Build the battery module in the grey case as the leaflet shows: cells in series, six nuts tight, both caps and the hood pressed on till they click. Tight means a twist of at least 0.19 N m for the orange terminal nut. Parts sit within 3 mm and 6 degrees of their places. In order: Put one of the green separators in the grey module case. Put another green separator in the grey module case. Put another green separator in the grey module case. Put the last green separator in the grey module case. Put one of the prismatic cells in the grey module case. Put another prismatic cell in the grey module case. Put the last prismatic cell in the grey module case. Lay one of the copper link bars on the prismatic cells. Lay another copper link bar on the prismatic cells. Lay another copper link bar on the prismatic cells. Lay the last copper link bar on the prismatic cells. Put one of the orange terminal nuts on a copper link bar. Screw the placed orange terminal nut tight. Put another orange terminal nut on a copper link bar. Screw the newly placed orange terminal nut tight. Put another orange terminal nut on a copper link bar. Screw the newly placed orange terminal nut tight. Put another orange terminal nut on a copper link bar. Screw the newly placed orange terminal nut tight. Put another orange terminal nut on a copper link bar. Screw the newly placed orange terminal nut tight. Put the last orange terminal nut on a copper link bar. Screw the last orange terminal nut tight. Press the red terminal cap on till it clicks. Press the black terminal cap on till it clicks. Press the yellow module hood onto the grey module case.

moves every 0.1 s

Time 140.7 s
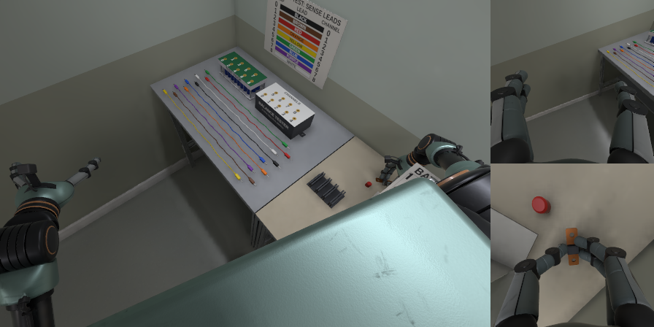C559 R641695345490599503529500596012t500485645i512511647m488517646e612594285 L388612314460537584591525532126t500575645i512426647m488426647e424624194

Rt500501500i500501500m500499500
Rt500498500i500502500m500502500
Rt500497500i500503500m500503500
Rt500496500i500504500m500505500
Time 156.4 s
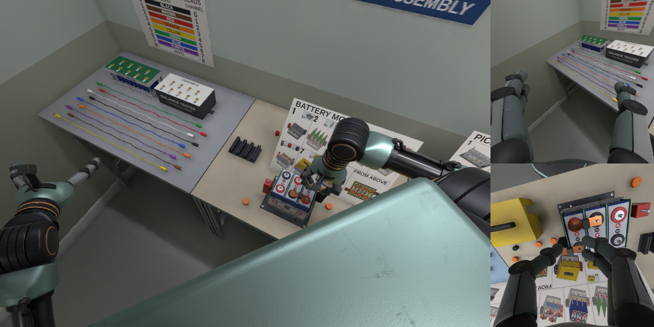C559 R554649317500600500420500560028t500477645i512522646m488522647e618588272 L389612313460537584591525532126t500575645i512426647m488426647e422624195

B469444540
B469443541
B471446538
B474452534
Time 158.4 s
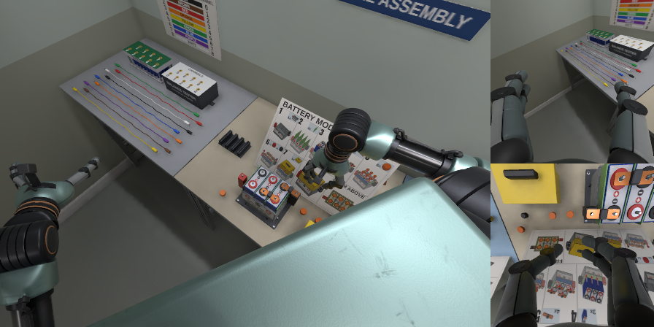C559 R557645321504600499420503560028t500477645i512522646m488522647e621586277 L388612314460537584591525532126t500575645i512426647m488426647e424624194

R522474534498500492500
R526470540498499492500
R527467542499499492500
R529466543503499492500
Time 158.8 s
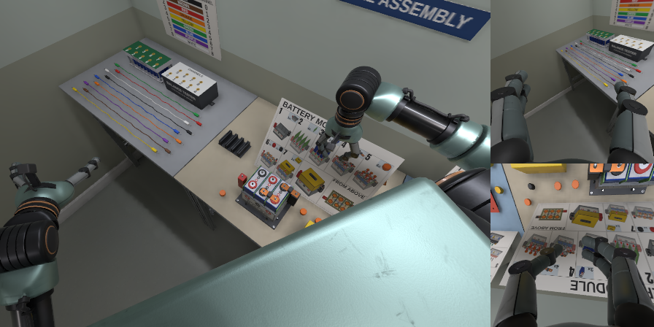C559 R568632338515599497420513559028t500477645i512522646m488522647e619580287 L388612314460537584591525532126t500575645i512426647m488426647e424624194

R528467541507499491500
R529467540510499490500
R529467540512498490500
R531470541510498491500
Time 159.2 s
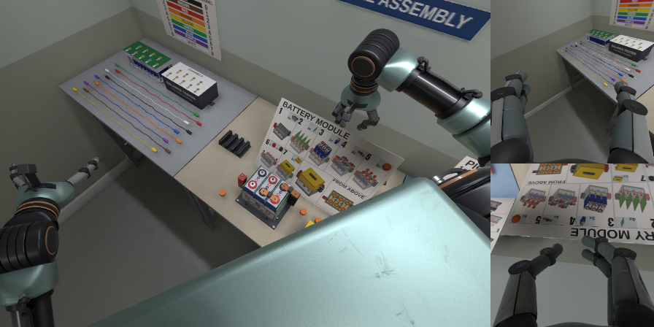C559 R580619357528596511421516559028t500477645i512522646m488522647e619576293 L388612314460537584591525532126t500575645i512426647m488426647e424624194

R535476539505498493500
R539500525497499497500
R544523510491500500500
R547538500486500501500
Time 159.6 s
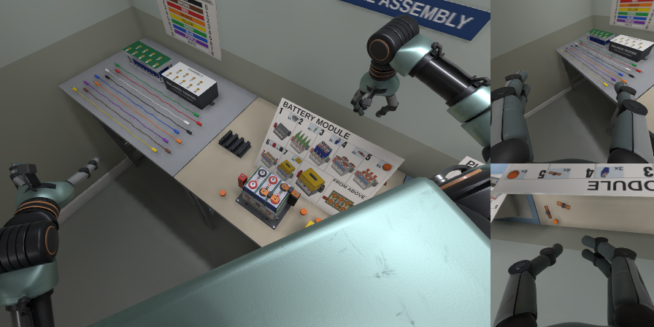C559 R598622366530595504421523557028t500477645i512522646m488522647e619573294 L388612314460537584591525532126t500575645i512426647m488426647e424624193

R546542495485500500500
R544544493489500499500
R542543493495499498500
R543543493498498498500
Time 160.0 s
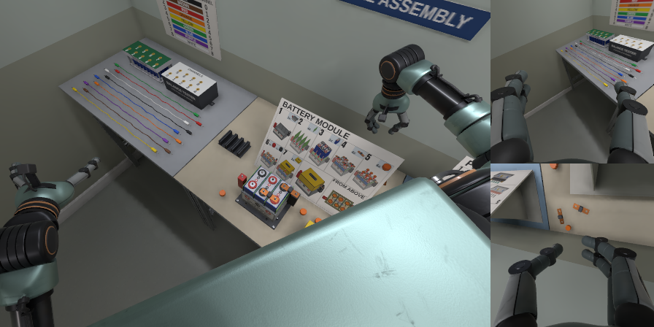C559 R616641363531595491421531552028t500477645i512522646m488522647e618579292 L388612313460537584591525532126t500575645i512426647m488426647e424624193

R543542492499497501500
R543543492501497505500
R544544490502498508500
R539546485504498512500
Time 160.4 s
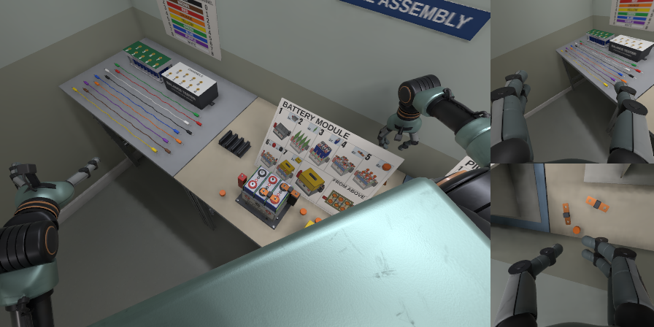C559 R634659360523597492417524550028t500477645i512522646m488522647e619580288 L388612314460537584591525532126t500575645i512426647m488426647e424624194

R530546479505497515500
R522543474505497515500
R513536474504498513500
R508527479503499509500
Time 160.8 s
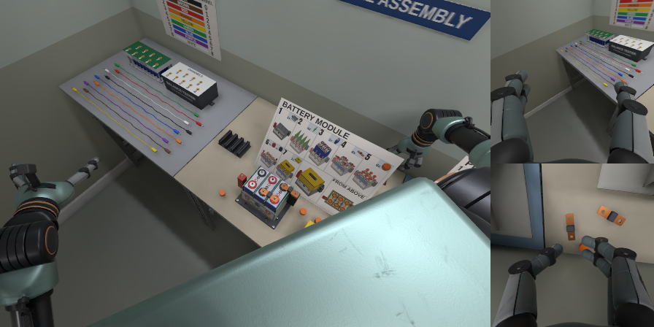C559 R642677350503600499412503548028t500477645i512522646m488522647e620582284 L388612314460537584591525532126t500575645i512426647m488426647e424624194

R504519485502499505500
R502510491
R500503496
hold
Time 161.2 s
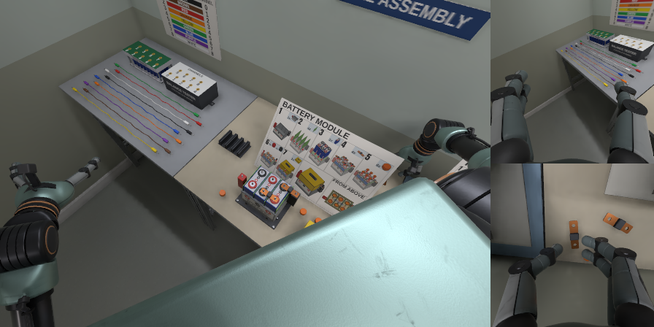C559 R643682348500600500412500547028t500477645i512522646m488522647e619584282 L388612314460537584591525532126t500575645i512426647m488426647e424624194

hold
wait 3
R499498498
hold
R499498498
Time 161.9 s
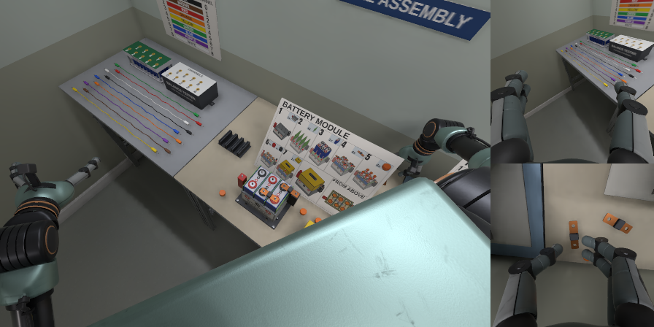C559 R643681348500600500412500547028t500477645i512522646m488522647e620584282 L388612314460537584591525532126t500575645i512426647m488426647e424624194

hold
hold
R499504500500499500500
R499511501
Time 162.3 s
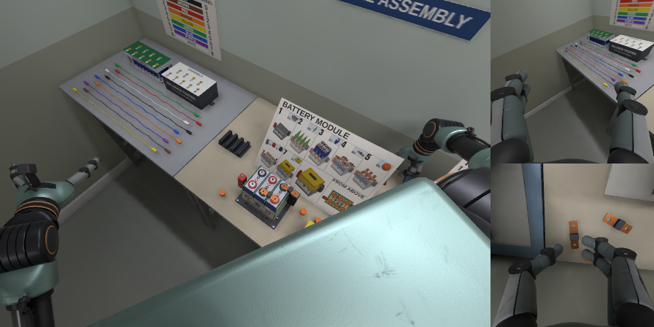C559 R643682348500600500411500546028t500477645i512522646m488522647e619585282 L388612314460537584591525532126t500575645i512426647m488426647e424624194

R499518501500498500500
R499521501
R499521500
R499518500
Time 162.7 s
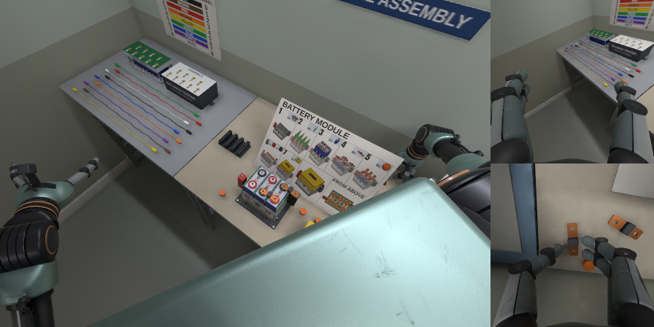C559 R643691348500600500411500545028t500477645i512522646m488522647e612593286 L388612314460537584591525532126t500575645i512426647m488426647e424624194

R499514499
R499509498t500504500i500496500m500496500
R500504498t500505500m500495500
Ri500496500
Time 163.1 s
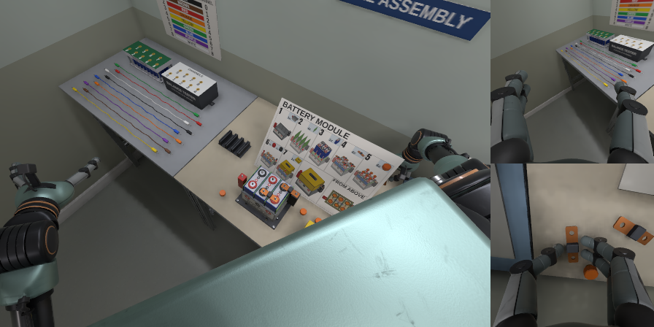C559 R643695349500600500411500545023t500480645i512520646m488520646e608596290 L388612314460537584591525532126t500575645i512426647m488426647e424624194

Rt500505500i500496500m500495500
Rt500505500i500496500m500495500
Ri500496500
Rt500499500i500496500m500500501
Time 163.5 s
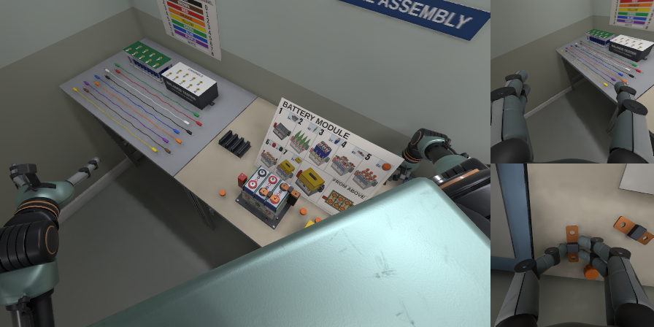C559 R643695349500600500411500545016t500483646i512515647m488516647e608596290 L388612314460537584591525532126t500575645i512426647m488426647e424624194

Rt500502499i500499499m500499499
Rt500505498i500497499m500496499
Rt500509497i500496498m500495498
hold
Rm500495498
hold
Ri500495499
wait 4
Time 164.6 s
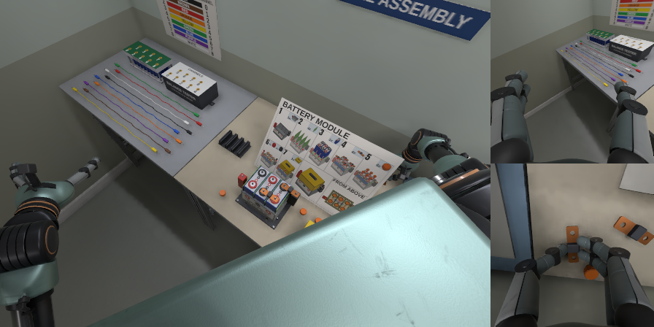C559 R643695349500600500411500545013t500485645i512515646m488515646e608596290 L388612314460537584591525532126t500575645i512426647m488426647e424624194

R499493498
R499484499500501501500
R500471500499503501500
R498461500496506500500
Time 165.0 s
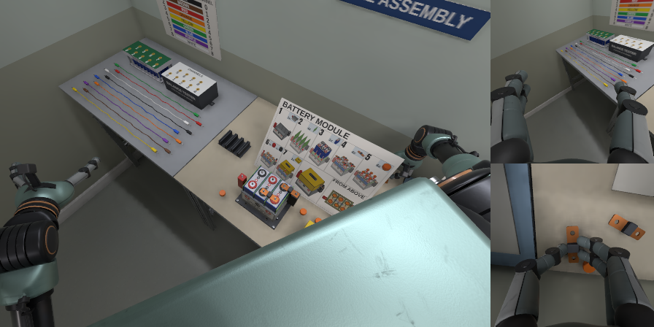C559 R643689349500600499412500547013t500485645i512515646m488515646e612592286 L388612314460537584591525532126t500575645i512426647m488426647e424624193

R494451501493509495500
R489445503490511490500
R484443505488512485500
R480443508488513483500
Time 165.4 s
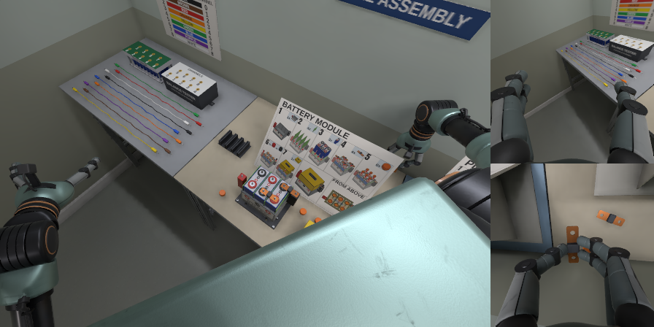C559 R639668350512598485420518558013t500485645i512515646m488515646e620580286 L388612314460537584591525532126t500575645i512426647m488426647e424624194

R476445510492515486500
R472448512495517492500
R467451513498518499500
R461455514501519504500
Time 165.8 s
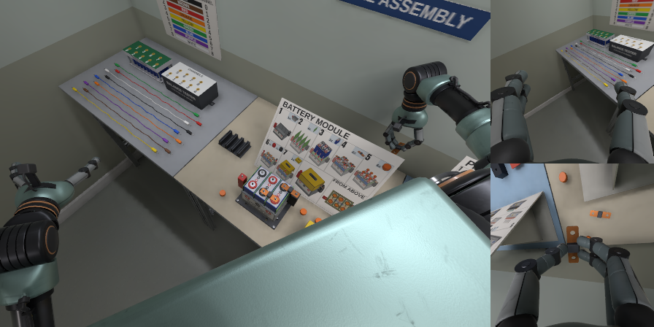C559 R628647355519594473439533572013t500485645i512515646m488515646e618578292 L388612314460537584591525532126t500575645i512426647m488426647e424624193

R458460516504520509500
R455466517505520513500
R453471519505520516500
R451476518505519515500
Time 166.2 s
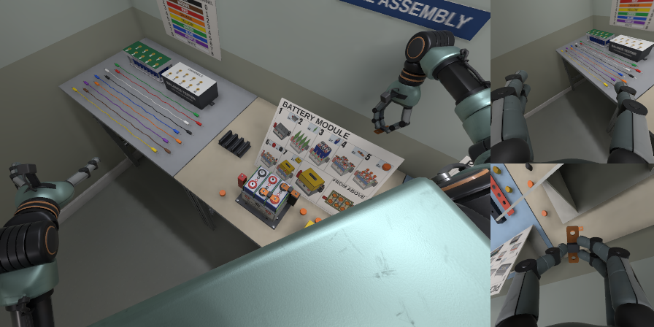C559 R609632363496597477458519589013t500485645i512515646m488515646e616577297 L388612314460537584591525532126t500575645i512426647m488426647e424624194

R449478518507518509500
R446479516508516502500
R443481513507515499500
R442483511506514499500
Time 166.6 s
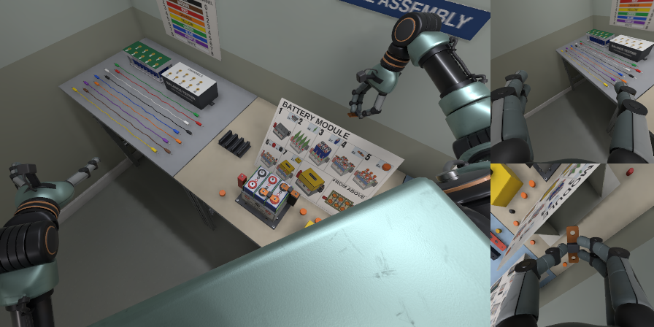C559 R587624371486598489479508598013t500485645i512515646m488515646e611581300 L388612314460537584591525532126t500575645i512426647m488426647e424624193

R441486508507513499500
R440488505508513499500
R440492498509511500500
R439496493510510502500
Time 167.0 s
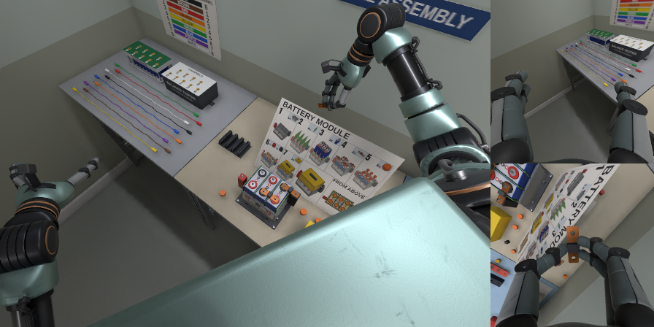C559 R563619374486599502497497600013t500485645i512515646m488515646e600592304 L388612313460537584591525532126t500575645i512426647m488426647e424624193

R440503487510508502500
R442508485510507503500
R443514486509505503500
R444519490508504503500
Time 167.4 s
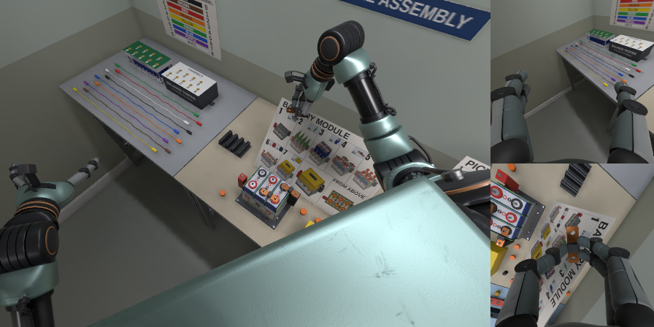C559 R538623370484597518508483598013t500485645i512515646m488515646e584607302 L388612313460537584591525532126t500575645i512426647m488426647e424624193

R446525494504503501500
R446529498500503500500
R449531503495502497500
R452533505491501494500t500506498i500494498
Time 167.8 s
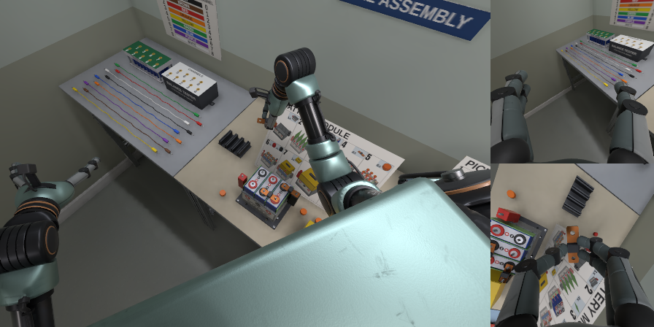C559 R516635369485597519512483598013t500485645i512515646m488515646e554618296 L388612314460537584591525532126t500575645i512426647m488426647e425624194

R457532506488501491500
R465528506488500491500
R474522505491500492500
R483516504494500494500
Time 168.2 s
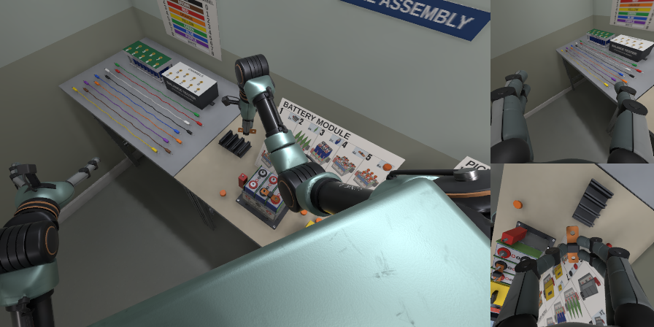C559 R501647372497600502511498599013t500485645i512515646m488515646e532612300 L389612313460537584591525532126t500575645i512426647m488426647e425624193

R492507501
hold
R502499499
hold
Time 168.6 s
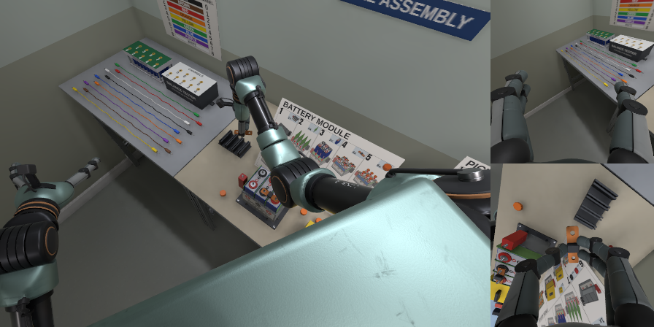C559 R498649372500600500511500599013t500485645i512515646m488515646e530611301 L389612313460537584591525532126t500575645i512426647m488426647e425624193

hold
hold
R501500500
R502500500
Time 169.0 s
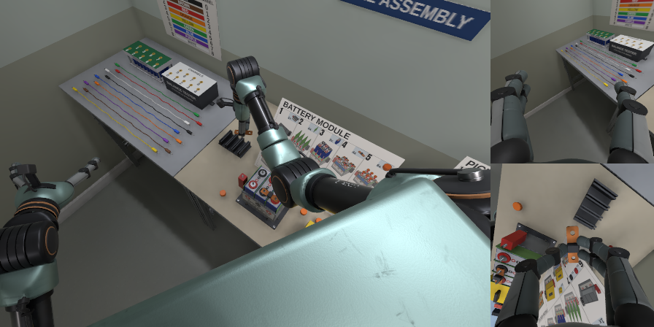C559 R499650372500600500511500599013t500485645i512515646m488515646e530611301 L389612313460537584591525532126t500575645i512426647m488426647e425624193

hold
hold
hold
hold
B496504495
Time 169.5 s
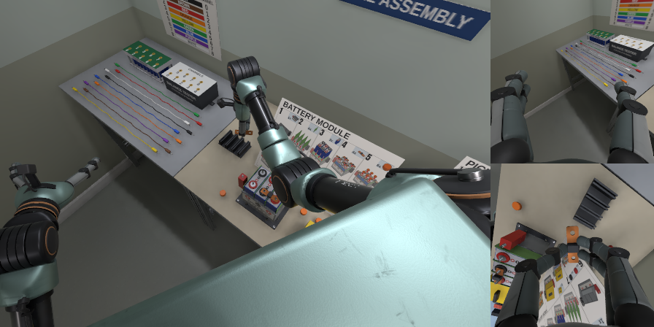C559 R499650373500600500511500599013t500485645i512515646m488515646e530611301 L388612313460537584591525532126t500575645i512426647m488426647e425624193

B487512483
R501498498 B476524469
B467534457
B461541449
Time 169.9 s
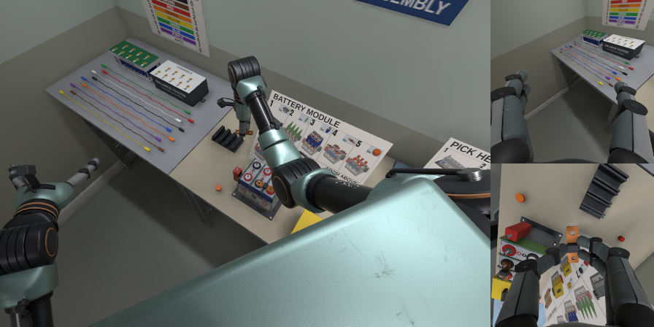C559 R499650371499600500511500599013t500485645i512515646m488515646e529611298 L388612312460537584591526532126t500575645i512426647m488426647e424624189

B460542447
R498499498500500499500 B462539450
B467534456
B476525467
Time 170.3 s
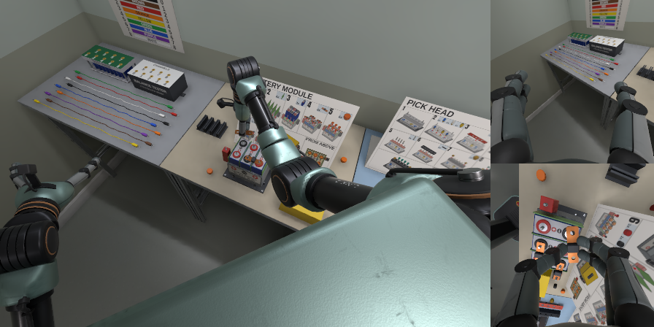C559 R499649374500600500511500599013t500485645i512515646m488515646e530611304 L388612314460537584591525532126t500575645i512426647m488426647e425624196

B488513482
hold
hold
hold
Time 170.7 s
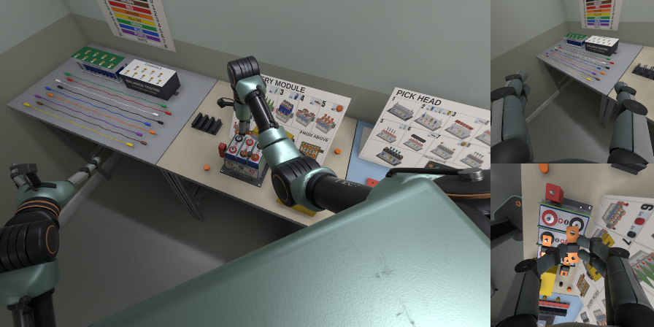C559 R499650373500600500511500599013t500485645i512515646m488515646e530610302 L389612314460537584591525532126t500575645i512426647m488426647e426625194

hold
hold
hold
hold
